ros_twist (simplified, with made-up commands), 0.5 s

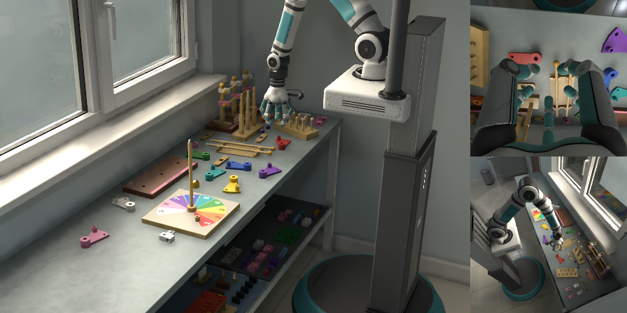R 462 -86 868, 0 0 -100, 77 64 0, 59, tips 0 -37 147, 35 -12 147, 22 30 147, -22 30 147, -36 -12 147. Base. Camera -556 2267 1865, 42 -81 -41, -89 -46 0

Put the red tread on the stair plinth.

twist: {linear: {x: 0.000, y: 0.000, z: -0.084}, angular: {x: 0.00, y: 0.00, z: 0.00}}
gripper: {position: 0.059}
thumb: {thumb_x: 0.000, thumb_y: 0.000, thumb_z: 0.000}
index: {index_x: 0.000, index_y: 0.000, index_z: 0.000}
middle: {middle_x: 0.000, middle_y: 0.000, middle_z: 0.000}
ring: {ring_x: 0.000, ring_y: 0.000, ring_z: 0.000}
little: {little_x: 0.000, little_y: 0.000, little_z: 0.000}
cmd_vel: {linear: {x: 0.000, y: 0.000}, angular: {z: 0.000}}
